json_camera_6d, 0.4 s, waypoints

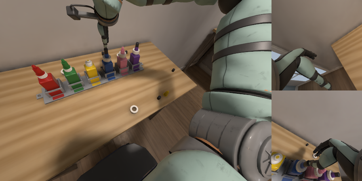R -125 -196 382, -18 54 82, -21 -84 50, 24, tips 13 21 105, 18 58 106, 3 58 106. L -500 57 5, -17 54 82, 75 61 -24, 81, tips 13 10 103, 18 -89 104, 3 -90 105. Base. Camera 405, 17 -54 -83
{"right": {"position": [-0.125, -0.196, 0.382], "rotation": [-0.961, 0.085, -0.262, -0.211, -0.837, 0.505], "gripper": 0.024, "thumb": [0.013, 0.021, 0.105], "index": [0.018, 0.058, 0.106], "middle": [0.003, 0.058, 0.106]}, "left": {"position": [-0.500, 0.057, 0.005], "rotation": [0.633, -0.580, 0.513, 0.754, 0.611, -0.240], "gripper": 0.081, "thumb": [0.013, 0.010, 0.103], "index": [0.018, -0.089, 0.104], "middle": [0.003, -0.090, 0.105]}, "base": [0.000, 0.000, 0.000]}

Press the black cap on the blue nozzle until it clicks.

{"right": {"position": [-0.124, -0.193, 0.392], "rotation": [-0.962, 0.086, -0.260, -0.210, -0.841, 0.498], "gripper": 0.024, "thumb": [0.013, 0.021, 0.105], "index": [0.018, 0.057, 0.106], "middle": [0.003, 0.058, 0.106]}, "left": {"position": [-0.500, 0.057, 0.005], "rotation": [0.633, -0.579, 0.514, 0.754, 0.611, -0.240], "gripper": 0.081, "thumb": [0.013, 0.010, 0.103], "index": [0.018, -0.089, 0.104], "middle": [0.003, -0.090, 0.105]}, "base": [0.000, 0.000, 0.000]}
